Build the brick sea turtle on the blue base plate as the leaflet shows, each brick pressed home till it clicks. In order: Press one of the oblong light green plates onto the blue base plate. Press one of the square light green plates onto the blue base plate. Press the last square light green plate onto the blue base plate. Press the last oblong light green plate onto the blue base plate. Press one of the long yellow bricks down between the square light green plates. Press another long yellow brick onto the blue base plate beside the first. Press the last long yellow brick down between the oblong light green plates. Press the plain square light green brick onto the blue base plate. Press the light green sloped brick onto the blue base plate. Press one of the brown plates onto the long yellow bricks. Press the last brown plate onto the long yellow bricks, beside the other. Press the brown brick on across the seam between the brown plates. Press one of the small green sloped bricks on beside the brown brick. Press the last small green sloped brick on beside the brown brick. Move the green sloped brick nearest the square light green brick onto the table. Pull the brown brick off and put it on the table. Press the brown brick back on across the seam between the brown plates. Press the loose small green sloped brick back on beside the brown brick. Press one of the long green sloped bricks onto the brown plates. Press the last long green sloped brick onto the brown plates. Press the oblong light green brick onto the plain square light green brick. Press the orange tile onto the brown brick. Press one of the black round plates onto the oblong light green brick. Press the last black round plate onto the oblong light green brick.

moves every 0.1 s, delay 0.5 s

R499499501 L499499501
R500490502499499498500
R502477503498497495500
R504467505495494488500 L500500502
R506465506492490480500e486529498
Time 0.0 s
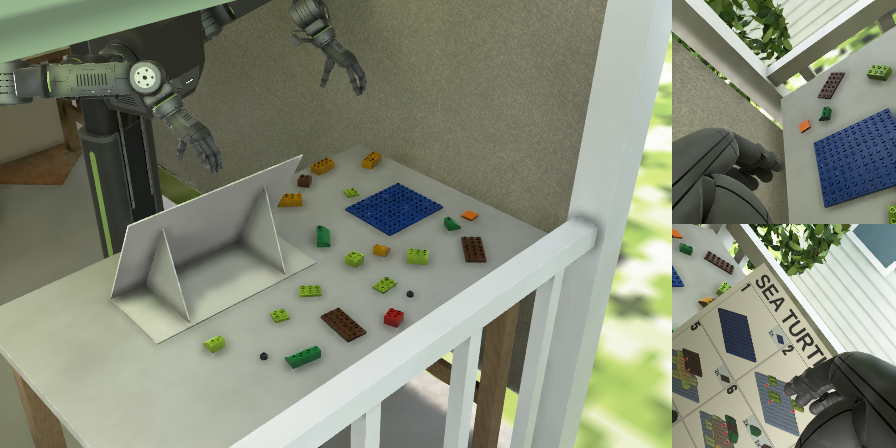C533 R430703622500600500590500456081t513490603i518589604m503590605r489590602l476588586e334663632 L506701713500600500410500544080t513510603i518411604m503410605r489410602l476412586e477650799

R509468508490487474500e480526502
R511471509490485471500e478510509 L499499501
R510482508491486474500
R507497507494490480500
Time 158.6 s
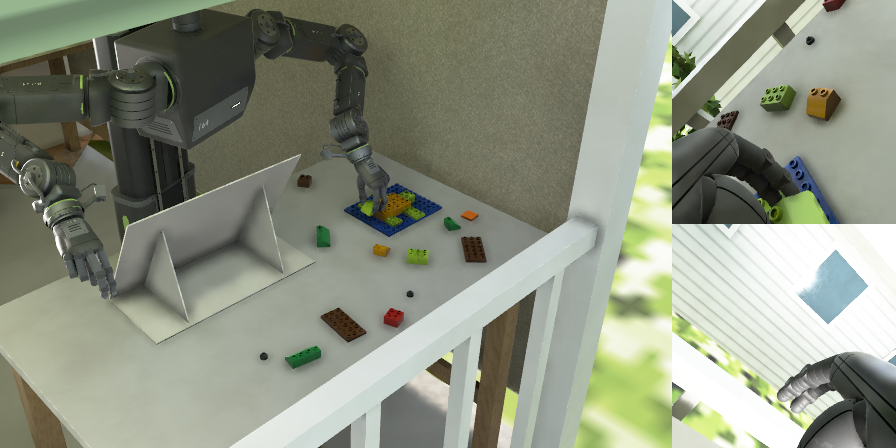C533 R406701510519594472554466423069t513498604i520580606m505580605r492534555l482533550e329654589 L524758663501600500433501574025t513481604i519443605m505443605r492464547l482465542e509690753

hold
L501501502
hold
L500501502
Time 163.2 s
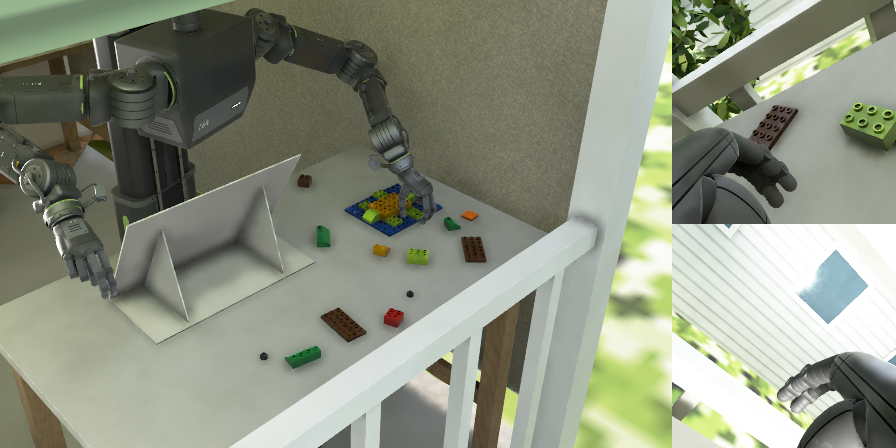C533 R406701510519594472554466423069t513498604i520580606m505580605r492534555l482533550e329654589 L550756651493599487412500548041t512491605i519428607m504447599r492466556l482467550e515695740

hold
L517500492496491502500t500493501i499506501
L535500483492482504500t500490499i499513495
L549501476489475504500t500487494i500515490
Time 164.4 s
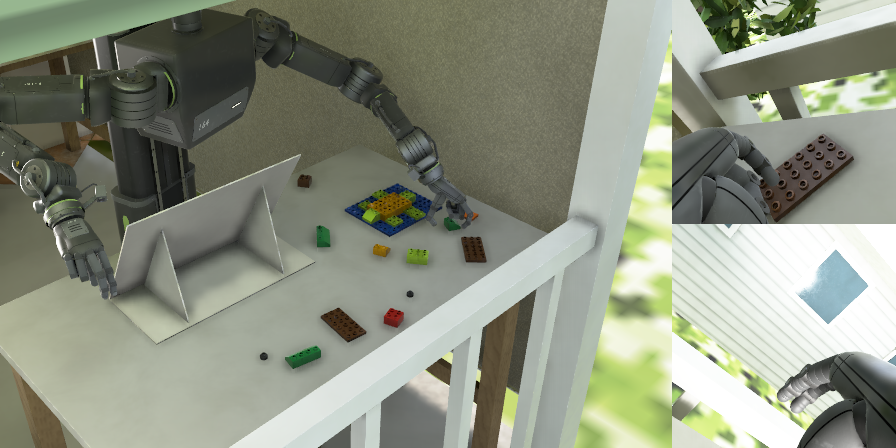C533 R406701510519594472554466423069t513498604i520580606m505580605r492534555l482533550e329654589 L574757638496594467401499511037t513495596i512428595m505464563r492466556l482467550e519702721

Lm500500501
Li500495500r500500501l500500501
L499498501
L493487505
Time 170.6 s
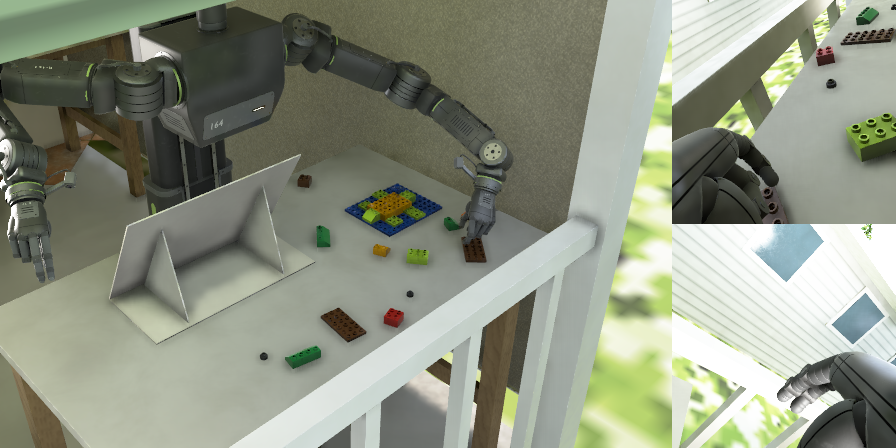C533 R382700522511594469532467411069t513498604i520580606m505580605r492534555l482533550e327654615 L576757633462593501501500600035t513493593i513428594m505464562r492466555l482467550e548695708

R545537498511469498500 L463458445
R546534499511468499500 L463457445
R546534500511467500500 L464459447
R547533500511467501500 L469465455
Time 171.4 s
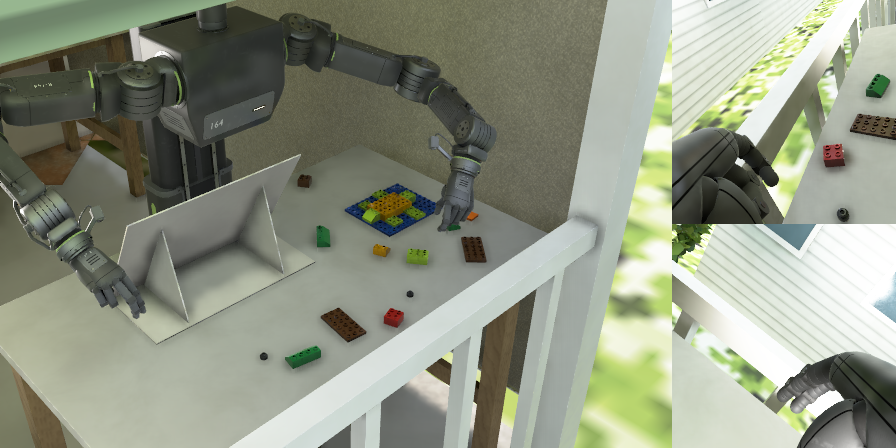C533 R413721522524597501576482438069t513498604i520580606m505580605r492534555l482533550e336658585 L555729601463593501501499600035t513493593i513428594m505464562r492466555l482467550e551687695

R546547502507473506500
R534545502505479505500
R520539502503486503500
R508525501501493502500 L499499502
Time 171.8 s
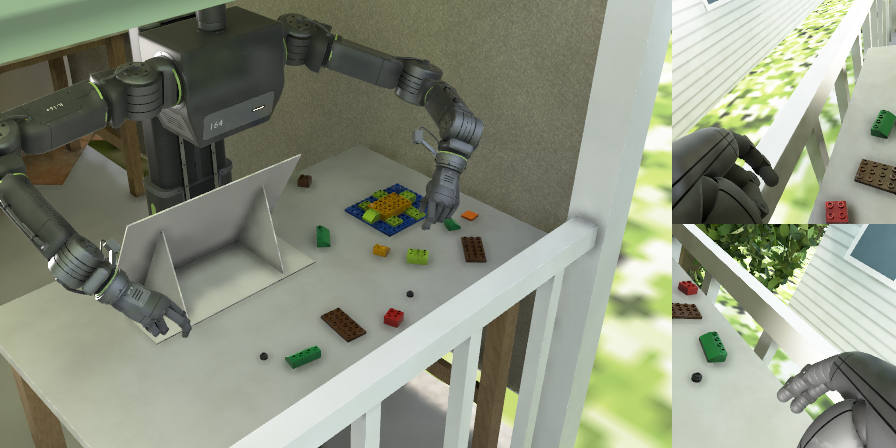C533 R431736522514595526597492476069t513498604i520580606m505580605r492534555l482533550e358668560 L546719587463593501501499600035t513493593i513428594m505464562r492466555l482467550e551684683

hold
hold
hold
hold
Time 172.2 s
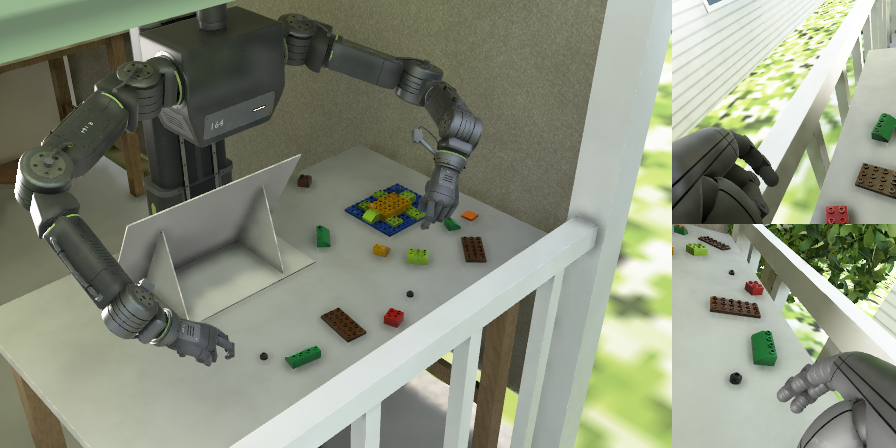C533 R446752522499593537600499507069t513498604i520580606m505580605r492534555l482533550e382678550 L546719587462593501501500600035t513493593i513428594m505464562r492466555l482467550e551684683

hold
hold
hold
R500498502
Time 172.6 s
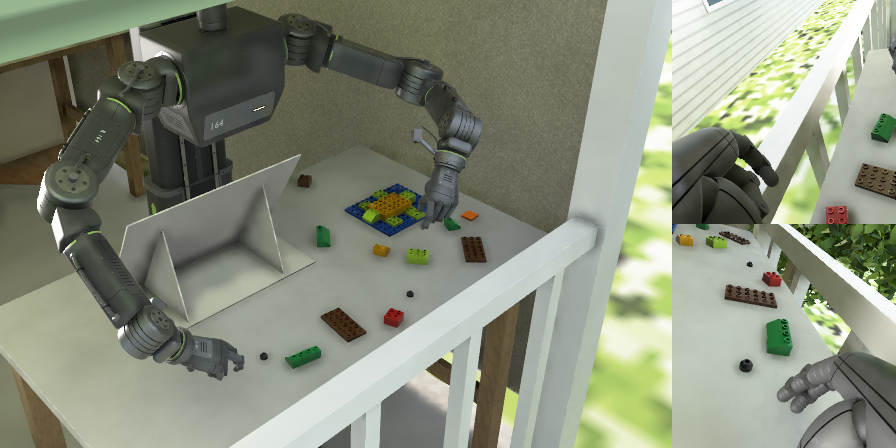C533 R447757522496593538599500511069t513498604i520580606m505580605r492534555l482533550e385680550 L546718587463593501501500600035t513493593i513428594m505464562r492466555l482467550e551684683

hold
hold
hold
Ri499501500m500499500
Rt499498500i497503500m499488498
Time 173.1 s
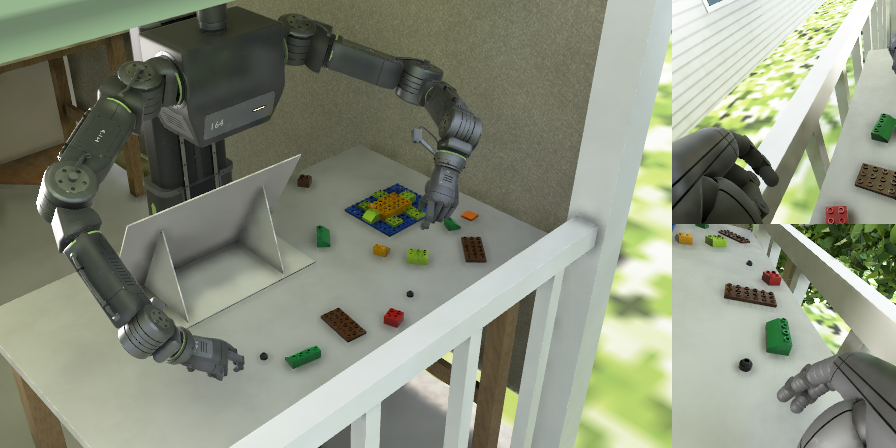C533 R447757522496593537599500511069t513498604i520580606m505580605r492534555l482533550e385680550 L546718587462593501501500600035t513493593i513428594m505464562r492466555l482467550e551684683

Rt499495500i495506499m499467484
Rt500493499i494507498m499461469
Rt500494499i495506498m500472464
Ri498504499m500489475
Ri499502500m501496489
Rm501499494
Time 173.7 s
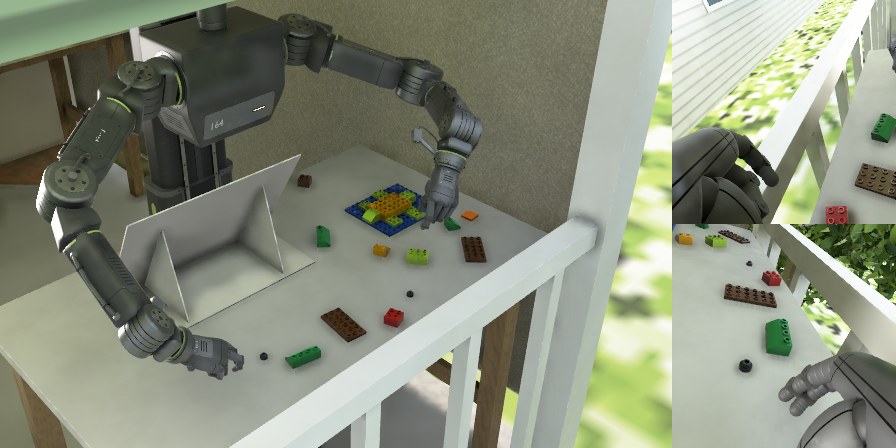C533 R447757522496593537599500511066t513496604i518583605m505565602r492534555l482533550e385680550 L546718587462593501501500600035t513493593i513428594m505464562r492466555l482467550e551684683

hold
Rm500500497 B499500503
B497501513
B494502527
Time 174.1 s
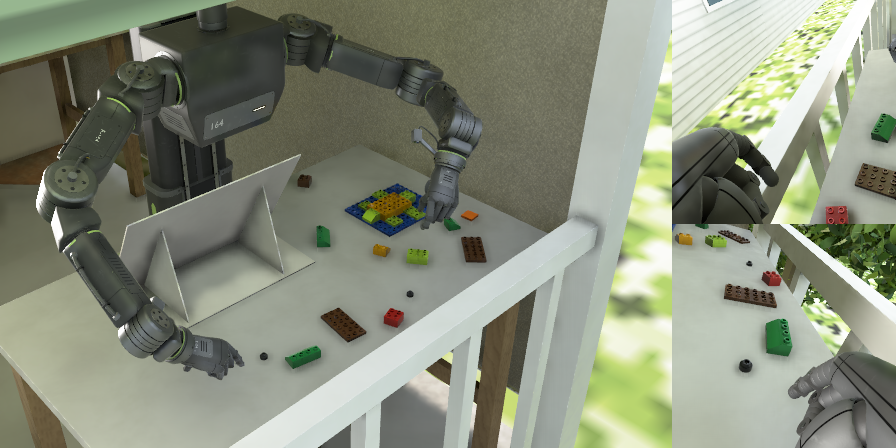C533 R447757522496593537599500511061t512490603i513590604m505538566r492534555l482533550e385680550 L546718587462593501501500600035t513493593i513428594m505464562r492466555l482467550e551684683

B490503541
B487503553
B484504563
B483504570
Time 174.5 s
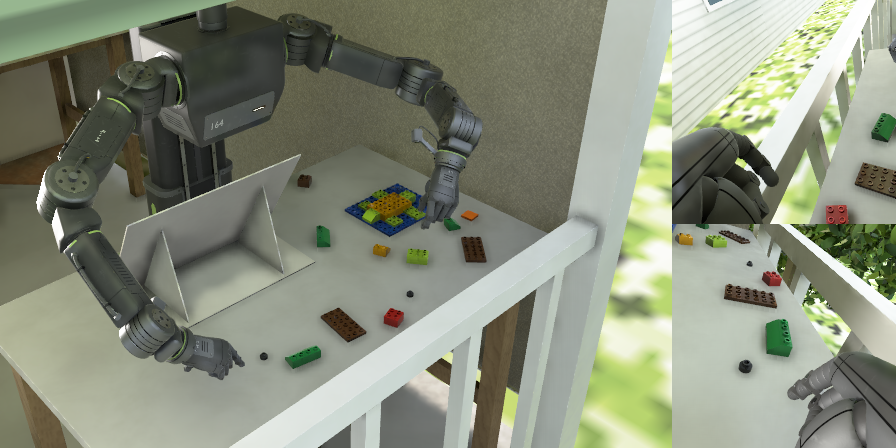C533 R448757522496593537599500512060t512490603i513588604m505537562r492534555l482533550e385680550 L546719588462593500501500600035t513493593i513428594m505464562r492466555l482467550e551684684

B482504573
B482504574
B482504572
B483504567
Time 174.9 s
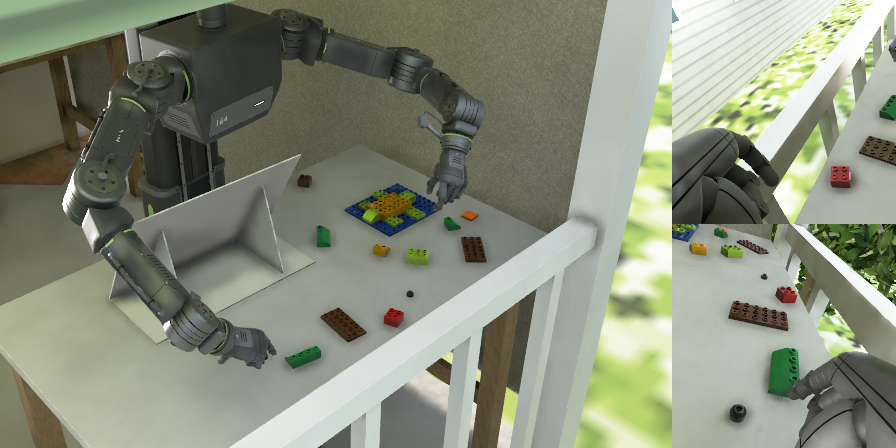C533 R468756532490593536596500527060t512490603i513588604m505537562r492534555l482533550e402680549 L555718613463593494485500599035t513493593i513428594m505464562r492466555l482467550e545684709

B485503559
B488503548
B492502536
B495501522
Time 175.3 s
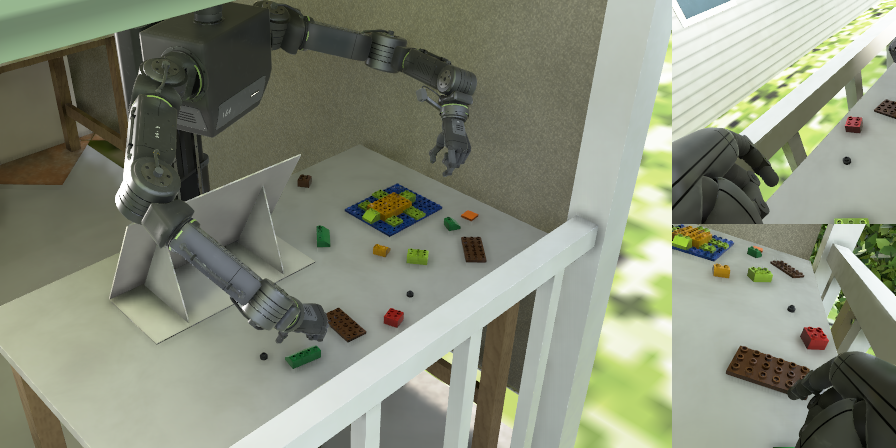C533 R493756551482593533588500547060t512490603i513588604m505537562r492534555l482533550e425680553 L561718648465593486464500593035t513493593i513428594m505464562r492466555l482467550e529684739

hold
hold
hold
hold
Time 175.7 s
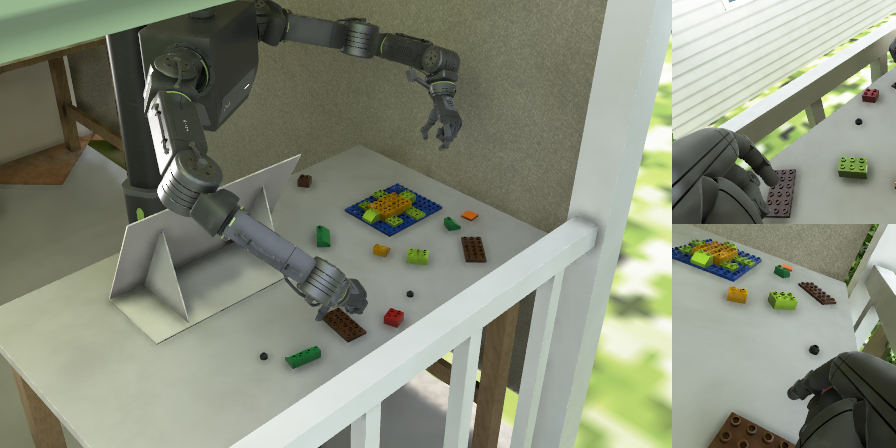C533 R506756565478593530581500559060t512490603i513588604m505537562r492534555l482533550e437680558 L560718671467593482451500587035t513493593i513428594m505464562r492466555l482467550e518685755

hold
R497496499t500501500i499498500
R496497496500501500500t500506501i499493501
R494505495t500509499i499488494
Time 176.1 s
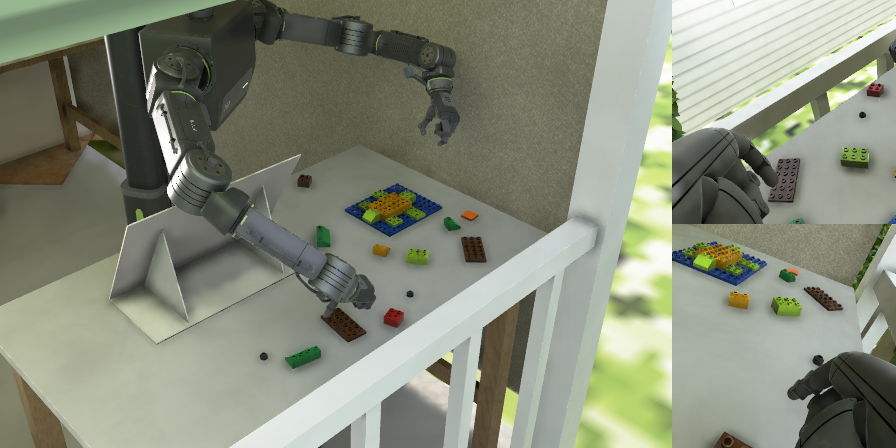C533 R509757568477593530579500561060t512490603i513588604m505537562r492534555l482533550e441680559 L560719675468593481449500586035t513493593i513428594m505464562r492466555l482467550e514685760

R493514495500502500500t500512494i500490490
R494514497t500511491i501493488
Rt500504495i501499494
Rt500503496i500501500
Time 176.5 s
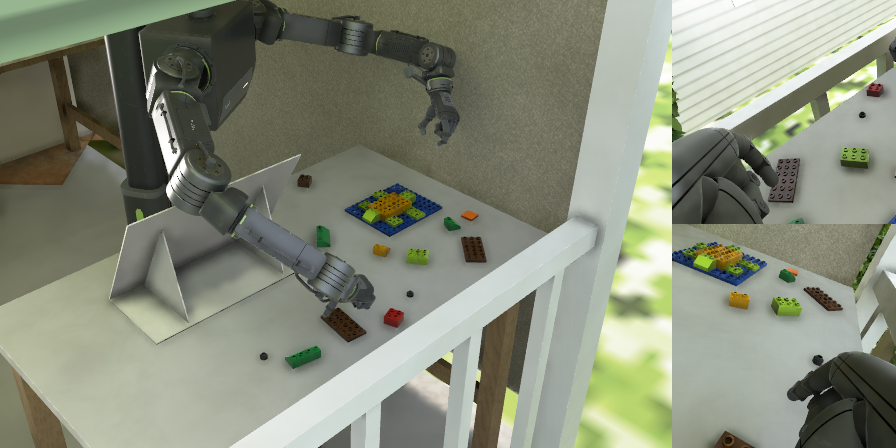C533 R508756567477593530579500561056t513492604i512583606m505537562r492534555l482533550e440679559 L560718675468593481449500586035t513493593i513428594m505464562r492466555l482467550e514684760

Rt500505499i500495499m500500499r500500499l500500499
Rt500502497i500499499m500499500r499500500l501500500
R499501501t500503500i500496499m500500499
R499513501t501507499i501493499m500500498r500500498l500500498e503513506
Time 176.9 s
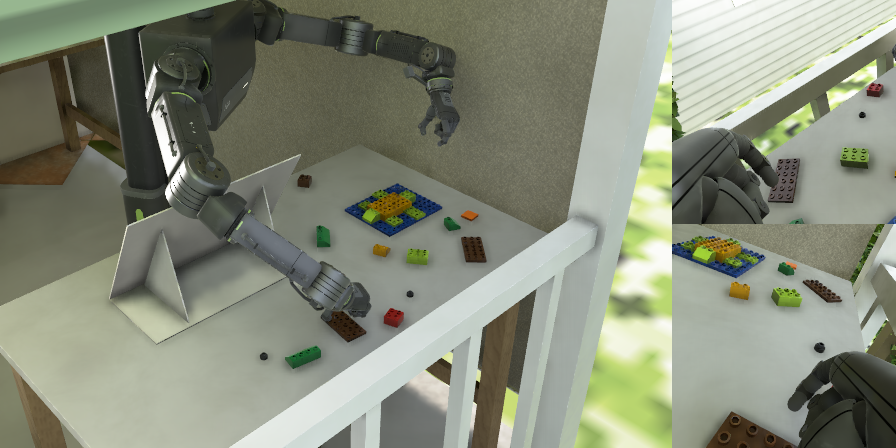C533 R506760565478593530580500560037t513505598i513572596m505537562r492534555l482533550e440681559 L560718675468593481449500586035t513493593i513428594m505464562r492466555l482467550e514684760

R499525501499501500500t500499498i500502499m500500501r500500501l500500501
R498527501t500497498r500500501l500500501
R499519501i499506500l500500501
R499509501
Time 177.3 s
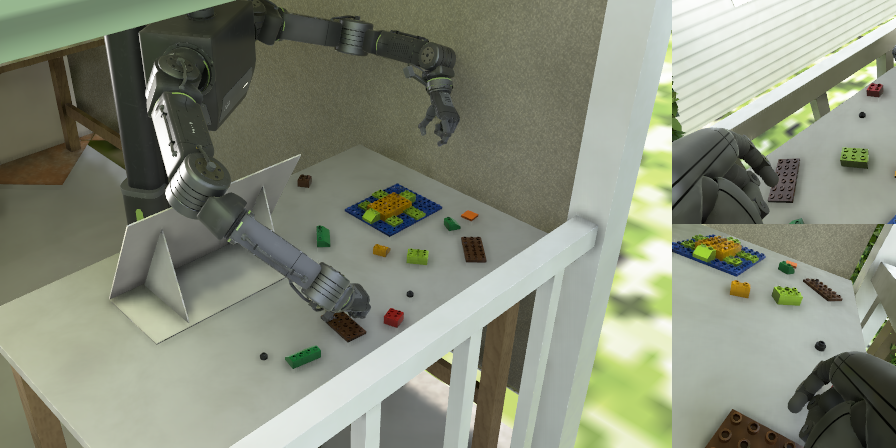C533 R506760565478593530580500559033t513508595i513570595m505536562r491534555l482533550e440682559 L560718675468593481449500586035t513493593i513428594m505464562r492466555l482467550e514684760

Rt501499500
Rt500506498i500496498
R499504501500500500500
Ri500495498
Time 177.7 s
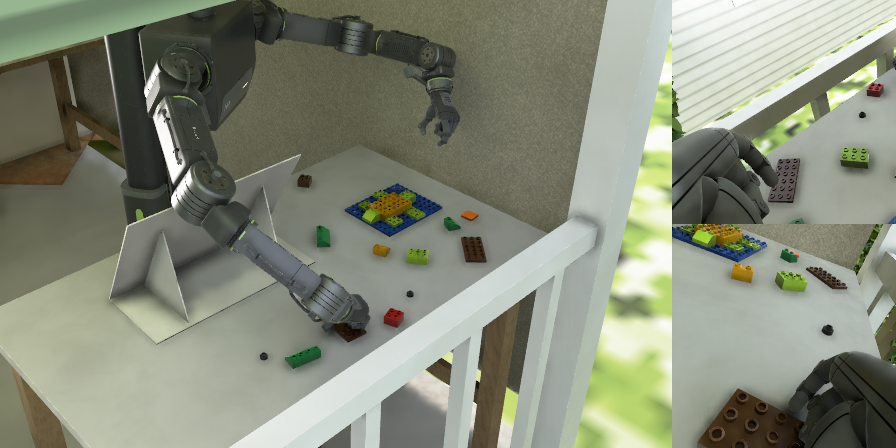C533 R506768565478593530581500559034t514508593i513571594m505536563r491534556l482533550e442688562 L560718675468593481449500586035t513493593i513428594m505464562r492466555l482467550e514684760

R498502501t498498500i500496499
Rt499503499i500499499
Rt499506499i500496499m500500498r500500499l501500499
Rt500510498i501494499m500500497r500500498l501500498
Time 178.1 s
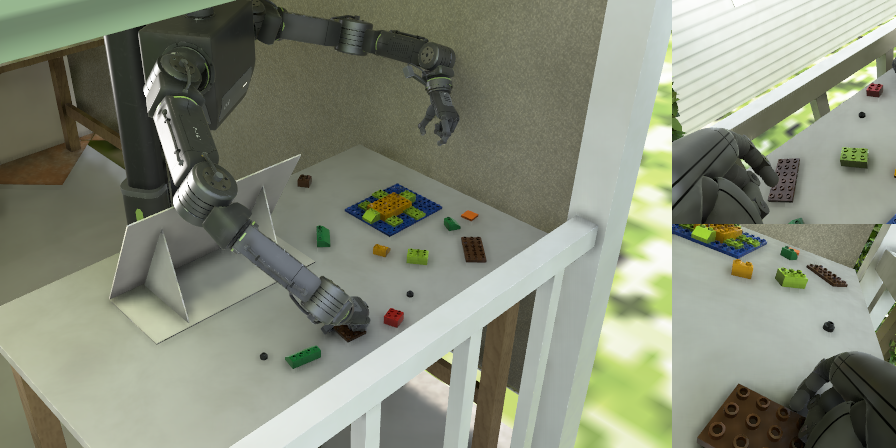C533 R507769565478593530581500559030t514510591i513568592m505536563r491534555l482533550e443688562 L560718675468593481449500586035t513493593i513428594m505464562r492466555l482467550e514684760

Rt500507499i501495499
Rt499505499i500496500m500500497r500500498l500500498
Rm500500497r500500498l500500498
Rr500500498
Rm500500498r500500498l500501498
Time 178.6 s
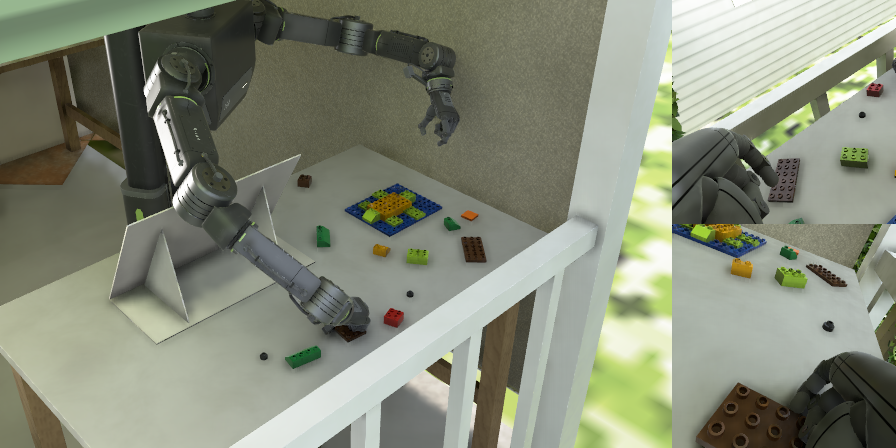C533 R507769565479593530581500559027t514512591i513566591m505536561r491534555l482533549e443688562 L560718675468593481449500586035t513493593i513428594m505464562r492466555l482467550e514684760

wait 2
R499483502500500500500r500500498
R502464505
R511451520500499499500
R520453537t500506499i501494498m500501499r500501498
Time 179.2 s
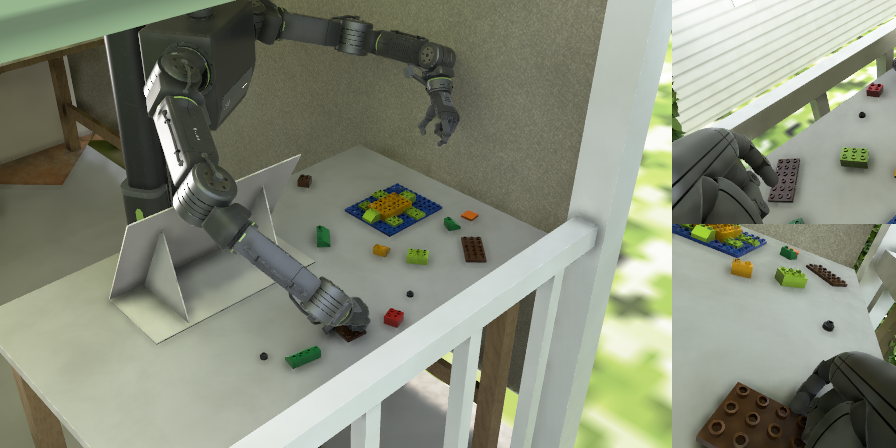C533 R507769565479593530581500559027t514512591i513567591m505536557r491535553l482534546e443688562 L560718675468593481449500586035t513493593i513428594m505464562r492466555l482467550e514684760

R530467554500498500500
R537481563t501507499i501492498m500501498r500500498l500501498
R540492568501498500500m500500498r500501498
R540495569501498500500e540503517
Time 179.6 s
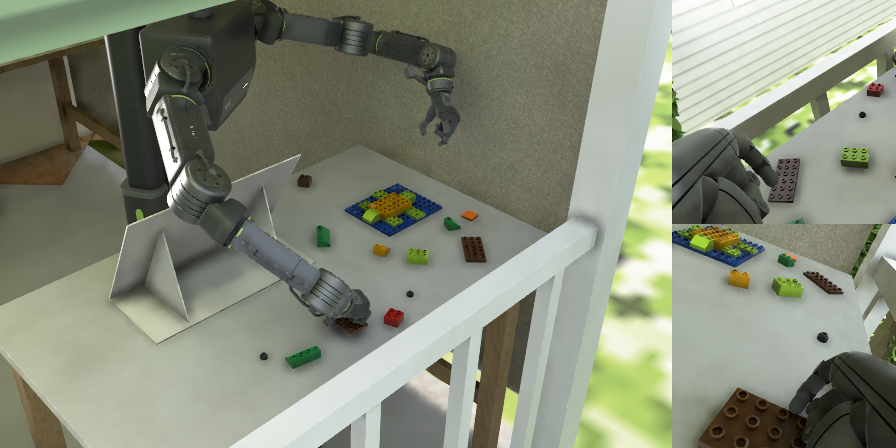C533 R507762566479593529581500559026t513513591i513567592m505536557r491535551l482534546e440685560 L560719675467593481449500586035t513493593i513428594m505464562r492466555l482467550e514684760

R536497570501498500500e542502520
R532497572500498500500e543502523
R525498575500498499500m500501499r500500499l500500499e538501523
R517499577500497499500
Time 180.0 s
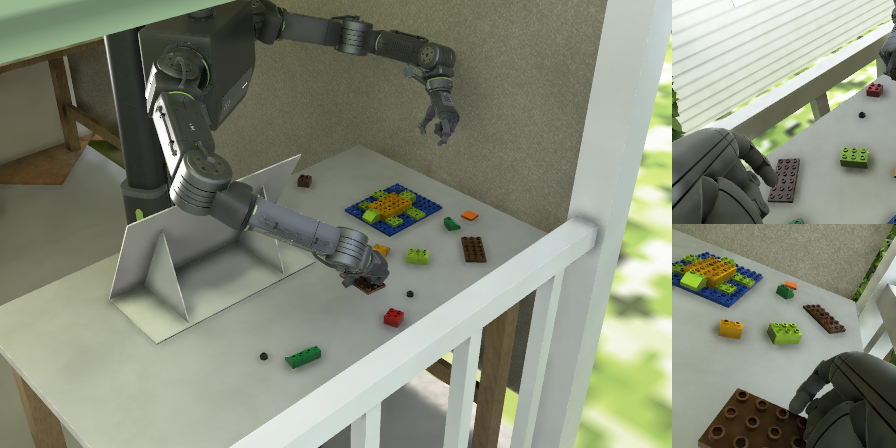C533 R518751584478593529580500560027t514513591i513567592m505538555r491535549l482535545e442680560 L560718675468593481449500586035t513493593i513428594m505464562r492466555l482467550e514684760

R507500578
R500501579500498500500e530498524
R495501579500498500500e532494527
R493502579e533493531
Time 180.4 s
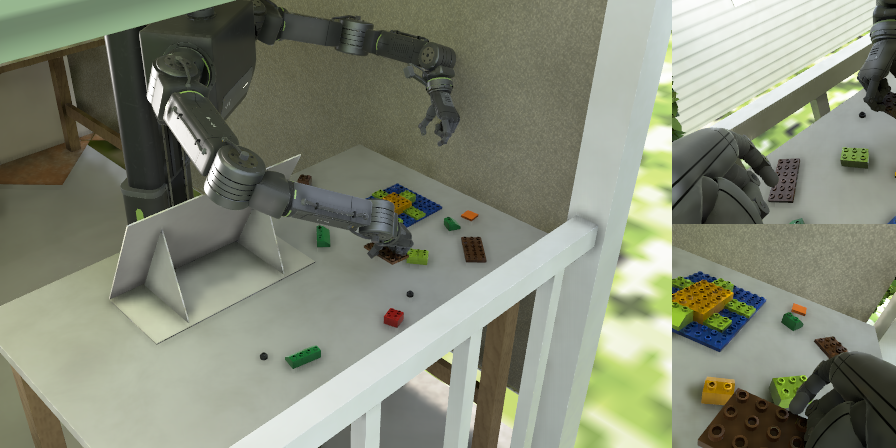C533 R532751613476593528578501563027t514513591i513567592m505537554r491536548l481535543e459681568 L560718675468593481449500586035t513493593i513428594m505464562r492466555l482467550e514684760

R492504579501498499500e535494537
R492507575501498499500
R493513557
R496517536
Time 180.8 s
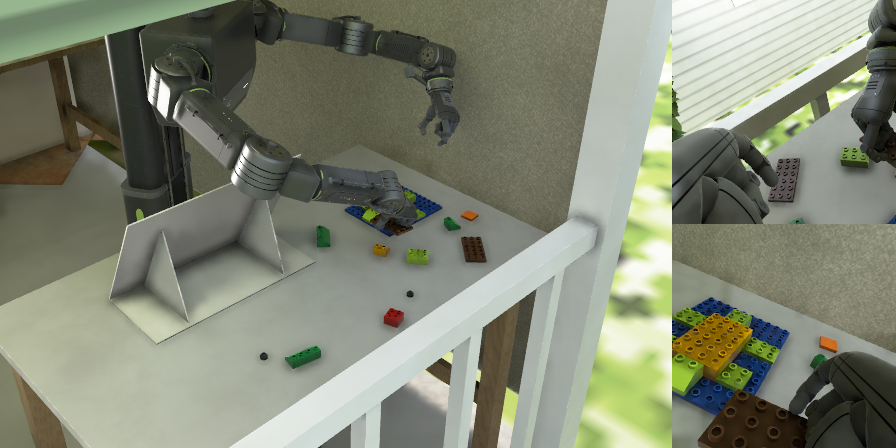C533 R534751641475593528576501565027t514513591i513567592m505538553r492536547l481535543e471680576 L560718675468593481449500586035t513493593i513428594m505464562r492466555l482467550e514684760

R497515518
R498509507
hold
hold
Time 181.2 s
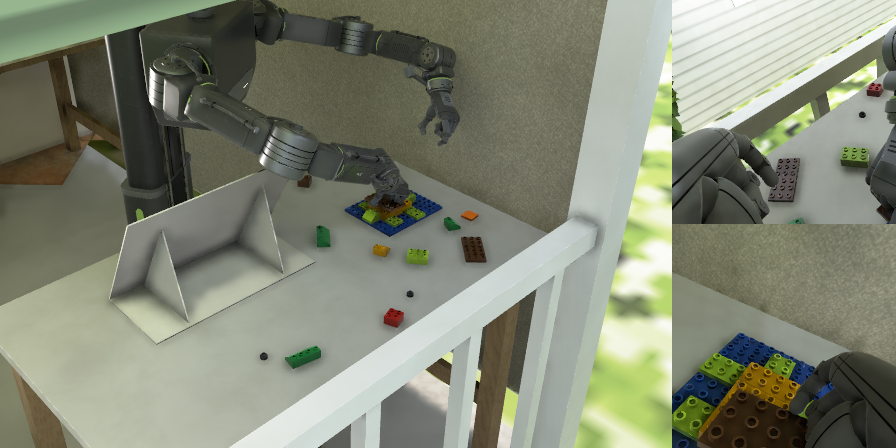C533 R532754667475593527574500567027t514513591i513566592m505538553r492536547l481535543e482678590 L560718675468593481449500586035t513493593i513428594m505464562r492466555l482467550e514685760

hold
R499501500504499503500
R500502499508498506500
R500504498508498505500
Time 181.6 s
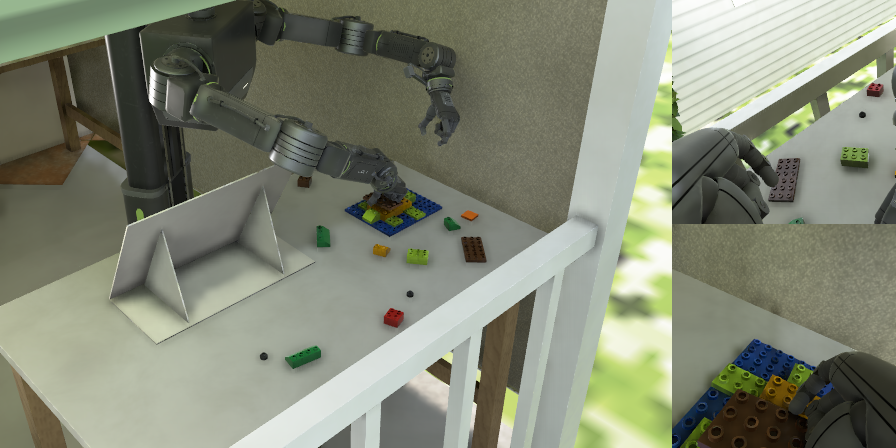C533 R531758671475593528574500567027t514513591i513567592m505538553r492536547l481535543e484680593 L560718675468593481449500586035t513493593i513428594m505464562r492466555l482467550e514685760

R499503498
R498503499
R498503500
R499503501
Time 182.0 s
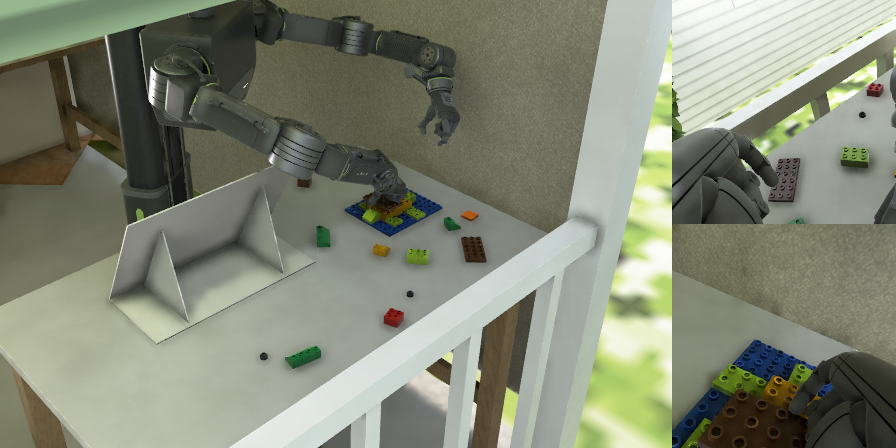C533 R531758672473592529574500567027t514513591i513567592m505538553r492536547l481535543e483682593 L560718675468593481449500586035t513493593i513428594m505464562r492466555l482467550e514685760

R500503501
R499502501
R498500500
R497500499
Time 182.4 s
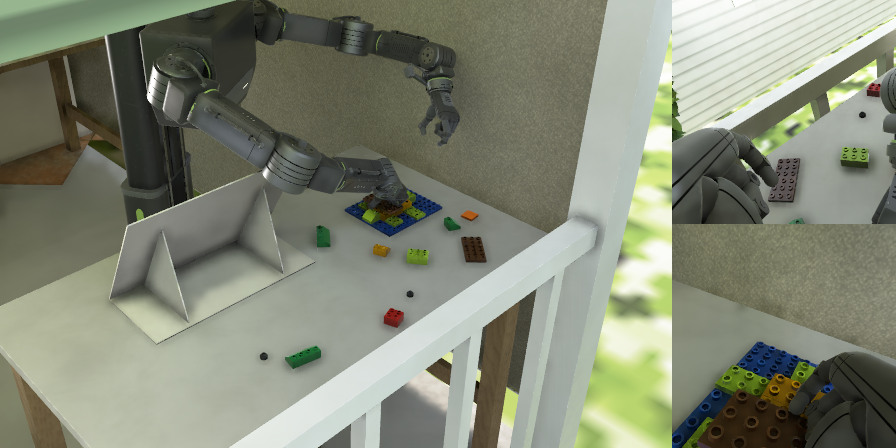C533 R531760671470589534573498568027t514513591i513567592m505538553r492536547l481535543e480689593 L560718675468593481449500586035t513493593i513428594m505464562r492466555l482467550e514685760

hold
R499501498
R500501499
hold
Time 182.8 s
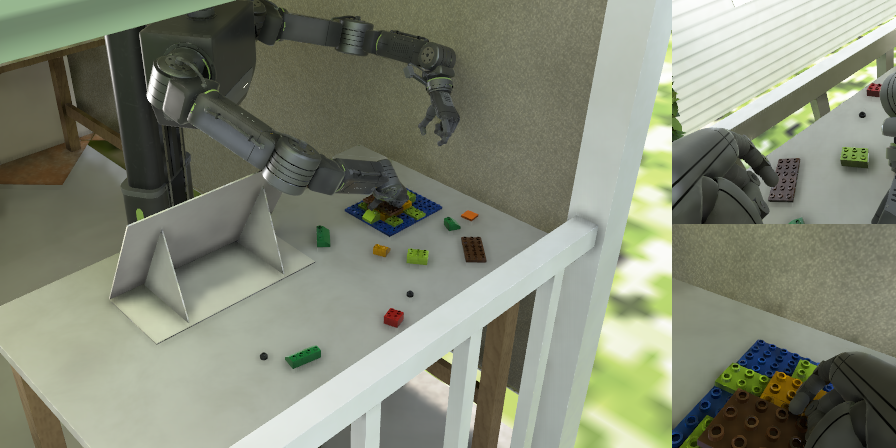C533 R531760671470589534573498568027t514513591i513567592m505538553r492536547l481535543e480690593 L560718675468593481449500586035t513493593i513428594m505464562r492466555l482467550e514685760

R499502501
R499504501
R499506501
hold
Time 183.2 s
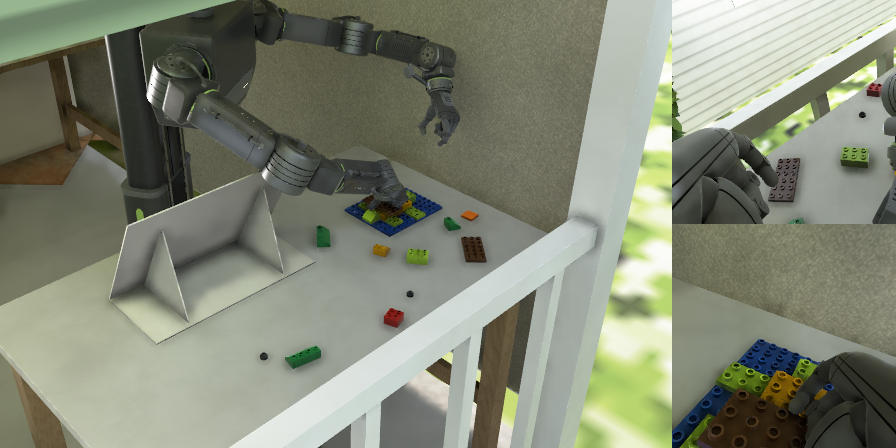C533 R531761671470589534573498568027t514512591i513567592m505538553r492536547l481535543e480690593 L560718675468593481449500586035t513493593i513428594m505464562r492466555l482467550e514685760

hold
R498505500500500501500
hold
hold
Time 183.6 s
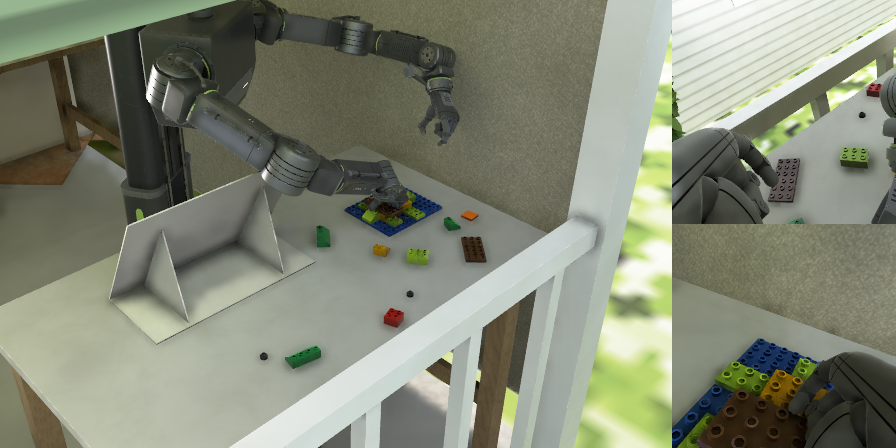C533 R531761671470589534573498568028t515512591i513566591m505538553r492536547l481535543e480690593 L560718675468593481449500586035t513493593i513428594m505464562r492466555l482467550e514685760

R498502501500500500500t499506499i500495499
R498499501t500502500i500498500
Rt500499500i500501500
R499498501t500498500
